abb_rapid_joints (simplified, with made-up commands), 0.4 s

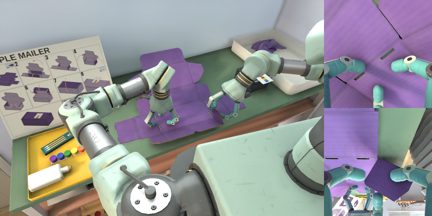R joints 77 51 -87 111 -97 70 59, 441 -121 47, -6 57 -82, -90 32 29, 45, tips 0 -31 133, 26 16 132, -26 15 133. L joints 74 26 -82 101 -142 115 29, 481 90 3, 1 0 -100, 99 -12 1, 48, tips 0 32 133, 28 -15 133, -28 -15 133. Torso joints 316. Base. Camera -54 230 665, 67 -18 -73, -26 -97 0
T_ROB_R: MoveAbsJ [77.0,50.7,-86.6,111.0,-97.0,69.8,58.5], v10, fine, tool0;
T_ROB_R: g_MoveTo 44.9;
T_ROB_R: Set_thumb [0.0,-30.6,132.9];
T_ROB_R: Set_index [26.3,15.5,132.5];
T_ROB_R: Set_middle [-26.1,15.1,132.5];
T_ROB_L: MoveAbsJ [73.8,25.9,-81.5,101.1,-142.5,114.6,28.9], v10, fine, tool0;
T_ROB_L: g_MoveTo 47.7;
T_ROB_L: Set_thumb [0.0,32.4,133.2];
T_ROB_L: Set_index [27.6,-15.4,132.7];
T_ROB_L: Set_middle [-27.7,-15.2,132.7];
Set_torso [315.9];
Set_base [0.0,0.0,0.0];

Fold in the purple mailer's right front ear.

T_ROB_R: MoveAbsJ [75.9,55.2,-84.3,104.0,-96.6,67.7,62.3], v200, fine, tool0;
T_ROB_R: g_MoveTo 45.3;
T_ROB_R: Set_thumb [0.0,-31.4,133.5];
T_ROB_R: Set_index [26.8,15.7,132.6];
T_ROB_R: Set_middle [-25.8,14.8,132.6];
T_ROB_L: MoveAbsJ [73.4,25.9,-81.7,100.7,-142.5,114.4,28.8], v10, fine, tool0;
T_ROB_L: g_MoveTo 47.9;
T_ROB_L: Set_thumb [0.0,32.1,133.8];
T_ROB_L: Set_index [27.8,-16.4,134.1];
T_ROB_L: Set_middle [-27.8,-16.3,133.0];
Set_base [0.0,-0.1,0.0];
